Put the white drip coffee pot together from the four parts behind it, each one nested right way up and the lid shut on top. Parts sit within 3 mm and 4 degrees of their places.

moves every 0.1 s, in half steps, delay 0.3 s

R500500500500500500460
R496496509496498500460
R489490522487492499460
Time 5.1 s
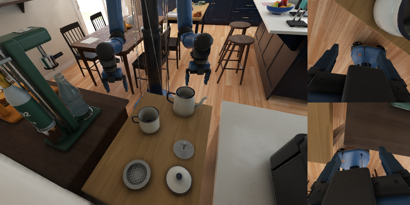C545 R439623399500600500400500498094e435579477 L550623406500600500400500498094e544582484

R483484536479488498460
R478476549473484498464
R473474556469480496500
R473474558467480496500
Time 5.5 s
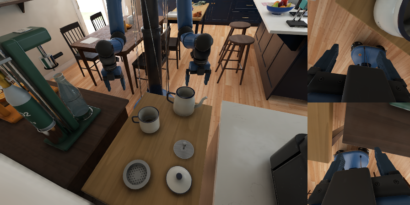C545 R437621403501600491400500493059e433584486 L550623406500600500400500498094e544582484

R474476559468480494500
R474478559471480493500
R478484549475482492500
R485490533483488495500
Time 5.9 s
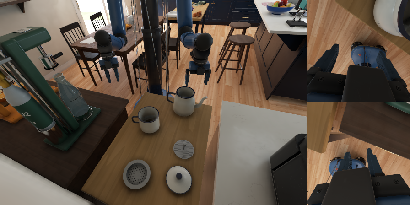C545 R430614418509593465403500476038e431592508 L550623406500600500400500498094e544582484

R493494517492494499500
R498498506498498499500
hold
hold
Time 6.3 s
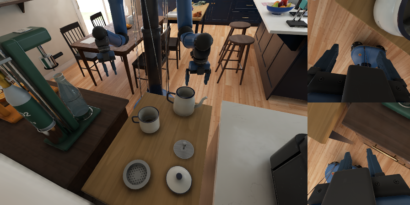C545 R428612424515588455405500468038e431594521 L550623406500600500400500498094e544582484

hold
L499498502 B501501501
B505502503
B510505505
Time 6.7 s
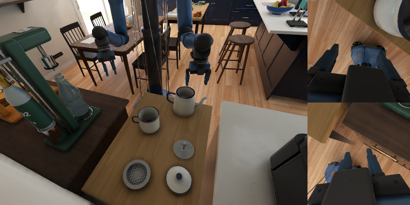C545 R428612424515588456405500468038e431594522 L550623406500600500400500498094e544582484

B515508508
B519510510
B523512513
B527514515
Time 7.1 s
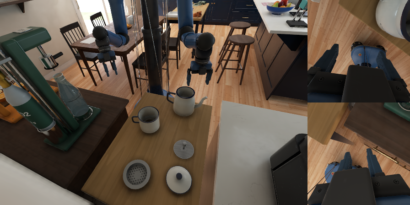C545 R431612420516588456406500467038e433594517 L554622404500600500400500497094e547582481

B530515516
B532516517
B533517519
B534518519
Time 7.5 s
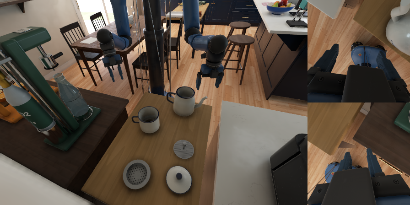C545 R444612406518588457407500463038e441594503 L567623395500600500400500492094e556582472

B535518519
B535518519
B534518519
B532517518
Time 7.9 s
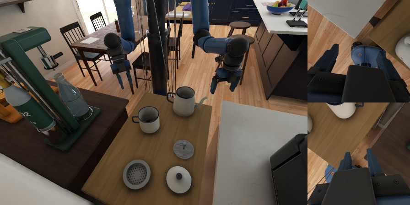C545 R460612388520588458410500457038e452594485 L584623385500600500401500486094e569582461

B530515517
B527514515
B524512513
B520510511
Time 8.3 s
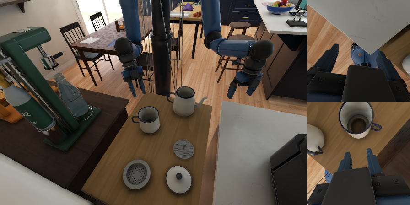C545 R478613372522589459412500452038e464594469 L602623376500600500402500481094e581582452

B516508509
B511506506
B507503504
hold
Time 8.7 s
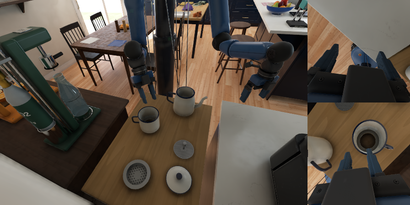C545 R489613363524589460414500449038e472594459 L613623371500600500403500477094e590582446

hold
R499518497
R504538489
R513552479
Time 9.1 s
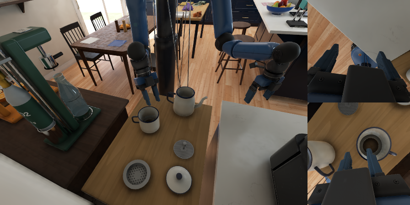C545 R491612361524589460414500449038e473594457 L615623370500600500403500477094e591582445

R519558475498500499462
R515550478
R508534486
R502516494
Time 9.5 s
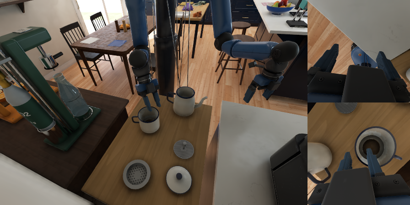C545 R493623358524588460414500449038e473594458 L614623371500600500403500477094e591582445

hold
hold
R502500501
hold
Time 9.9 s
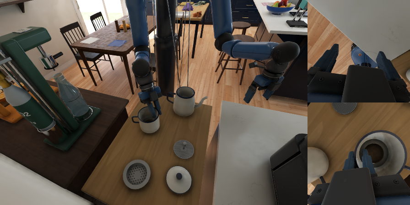C545 R494628355524588459414500448010e473594457 L614623370500600500403500477094e591582445

hold
hold
hold
R500474500
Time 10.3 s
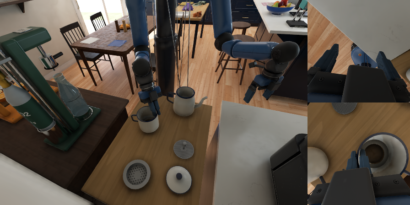C545 R494628355523588459414499449009e473594457 L614623370500600500403500477094e591582445

R500448500
R500434500
R500434500
R500458500
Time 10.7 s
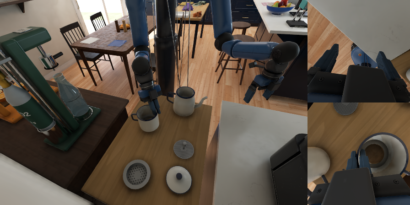C545 R494622355525588460414500449009e473594455 L614623370500600500403500477094e591582445

hold
R500496500
hold
L500498500
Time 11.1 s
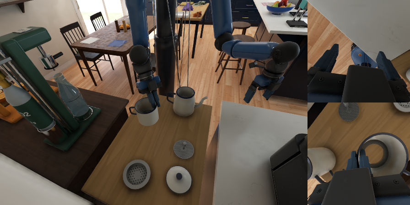C545 R494614355525588460414500449009e474594452 L614623370500600500403500477094e591582445

R499488502e500490500 L500490500e500490500
R499472502e500474500 L500474500e500474500
R500458500e501462498 L499458502e500462500
R499452502e501458496 L499452502e500458500
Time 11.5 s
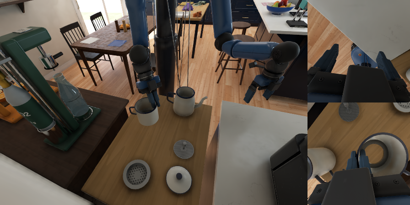C545 R494613355525588460414500449009e474593452 L614622370500600500403500477094e591581445

R499454502e501458498 L499454502e501458498
R500462500e499460502 L500462500e500460500
R500476500e500466504 L502476501e499468502
hold
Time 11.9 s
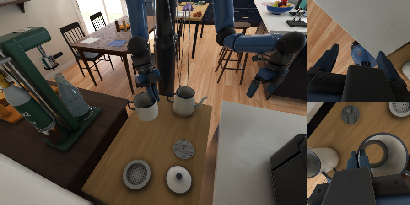C545 R494602355525588460414500449009e474584452 L614611370500600500403500477094e591572445

hold
hold
hold
hold
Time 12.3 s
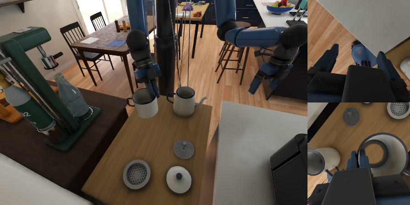C545 R494600356525588460414500449009e474580452 L615609371500600500403500477094e591568445

R525486514499502502500
R551472529501504503500
R572466540501506503500
R588464544501510503500
R593468548500512504500
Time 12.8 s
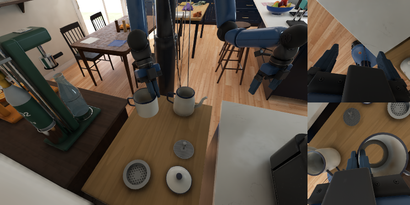C545 R498598357523588459414500450009e474580453 L614609370500600500403500477094e591568445

R593472548500514504500 L500500500
R592484550501514503500
R592498550502514501500
R583510546502512501500
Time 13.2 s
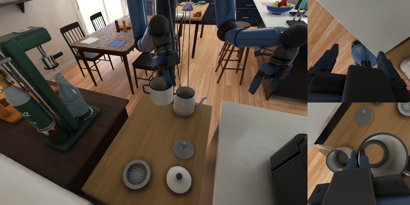C545 R517591367517589458410497457009e478580453 L615609370500600500403500477094e591568445

R571514539500508500500
R550514526500506500500
R528510516
R512504507
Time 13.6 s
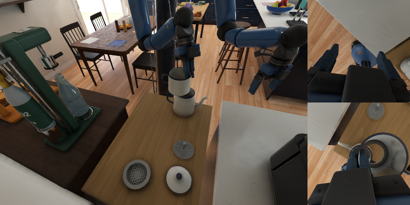C545 R538592378511590457406496467009e483579453 L615609370500600500403500477094e591568445

hold
hold
R498510499
R498520499
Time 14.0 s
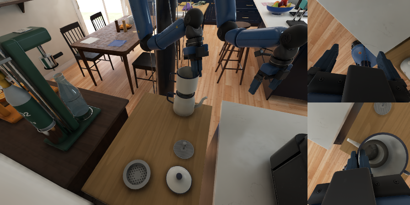C545 R542593380511590457405497469009e484579453 L615609370500600500403500477094e591568445

R497522501
R497518501
R499518502
R500518500
